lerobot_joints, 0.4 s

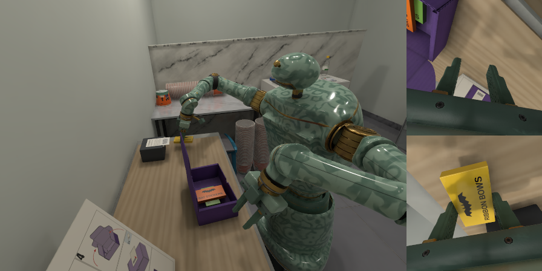R joints 143 63 -123 113 -119 92 -135, 554 -348 61, 23 -11 -97, 42 91 0, 53. L joints 123 66 -91 123 -121 86 -138, 558 249 113, 46 -19 -87, -7 97 -25, 41. Torso joints 144. Base. Camera 768 559 567, -30 -83 -47, -92 38 -6
{"right_j1.pos": 142.5, "right_j2.pos": 62.6, "right_j3.pos": -123.1, "right_j4.pos": 112.9, "right_j5.pos": -119.1, "right_j6.pos": 92.2, "right_j7.pos": -134.8, "right_grip.pos": 48, "left_j1.pos": 123.0, "left_j2.pos": 66.2, "left_j3.pos": -91.1, "left_j4.pos": 123.3, "left_j5.pos": -121.1, "left_j6.pos": 85.7, "left_j7.pos": -138.0, "left_grip.pos": 37, "t1.pos": 143.7, "forward.pos": 0.0, "left.pos": 0.0, "turn_left.pos": 0.0}

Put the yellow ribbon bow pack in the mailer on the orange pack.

{"right_j1.pos": 142.5, "right_j2.pos": 62.6, "right_j3.pos": -123.1, "right_j4.pos": 112.9, "right_j5.pos": -119.1, "right_j6.pos": 92.3, "right_j7.pos": -134.8, "right_grip.pos": 46, "left_j1.pos": 123.0, "left_j2.pos": 66.3, "left_j3.pos": -91.1, "left_j4.pos": 123.3, "left_j5.pos": -121.1, "left_j6.pos": 85.6, "left_j7.pos": -138.0, "left_grip.pos": 37, "t1.pos": 143.8, "forward.pos": -8.3, "left.pos": 37.6, "turn_left.pos": -2.3}
